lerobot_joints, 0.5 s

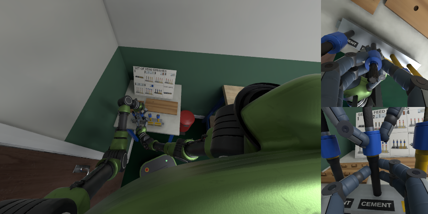R joints -46 4 45 -140 -49 -119, 521 -29 91, 92 -39 0, -39 -92 0, 9, tips 0 -13 145, 12 13 146, -12 13 146. L joints -22 16 81 39 -84 108, 527 -33 150, 0 -2 -100, -8 -100 2, 17, tips 0 18 144, 12 -18 146, -12 -15 146. Torso joints 823. Base. Head -22 60. Camera 94 -26 963, 46 -19 -87, -38 -92 0
{"right_j1.pos": -46.0, "right_j2.pos": 4.0, "right_j3.pos": 44.8, "right_j4.pos": -140.4, "right_j5.pos": -48.8, "right_j6.pos": -118.9, "right_grip.pos": 7, "right_thumb_x.pos": 0.0, "right_thumb_y.pos": -13.3, "right_thumb_z.pos": 145.0, "right_index_x.pos": 11.5, "right_index_y.pos": 12.6, "right_index_z.pos": 145.6, "right_middle_x.pos": -11.5, "right_middle_y.pos": 12.9, "right_middle_z.pos": 145.7, "left_j1.pos": -21.5, "left_j2.pos": 16.3, "left_j3.pos": 81.0, "left_j4.pos": 39.3, "left_j5.pos": -84.4, "left_j6.pos": 107.8, "left_grip.pos": 14, "left_thumb_x.pos": 0.0, "left_thumb_y.pos": 17.7, "left_thumb_z.pos": 144.1, "left_index_x.pos": 11.5, "left_index_y.pos": -18.4, "left_index_z.pos": 146.3, "left_middle_x.pos": -11.5, "left_middle_y.pos": -15.4, "left_middle_z.pos": 145.9, "t1.pos": 823.5, "forward.pos": 0.0, "left.pos": 0.0, "turn_left.pos": 0.0, "pan.pos": -22.5, "tilt.pos": 59.8}

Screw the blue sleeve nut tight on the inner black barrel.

{"right_j1.pos": -46.1, "right_j2.pos": 4.0, "right_j3.pos": 44.6, "right_j4.pos": -140.4, "right_j5.pos": -48.8, "right_j6.pos": -118.8, "right_grip.pos": 0, "right_thumb_x.pos": 0.0, "right_thumb_y.pos": 15.6, "right_thumb_z.pos": 129.3, "right_index_x.pos": 11.5, "right_index_y.pos": -12.4, "right_index_z.pos": 132.5, "right_middle_x.pos": -11.5, "right_middle_y.pos": -15.2, "right_middle_z.pos": 129.5, "left_j1.pos": -22.9, "left_j2.pos": 12.7, "left_j3.pos": 86.3, "left_j4.pos": 33.1, "left_j5.pos": -73.6, "left_j6.pos": 125.1, "left_grip.pos": 21, "left_thumb_x.pos": 0.0, "left_thumb_y.pos": 22.3, "left_thumb_z.pos": 144.6, "left_index_x.pos": 11.5, "left_index_y.pos": -21.9, "left_index_z.pos": 146.4, "left_middle_x.pos": -11.5, "left_middle_y.pos": -18.9, "left_middle_z.pos": 146.1, "t1.pos": 823.3, "forward.pos": 0.0, "left.pos": -0.2, "turn_left.pos": 0.0, "pan.pos": -22.3, "tilt.pos": 59.7}
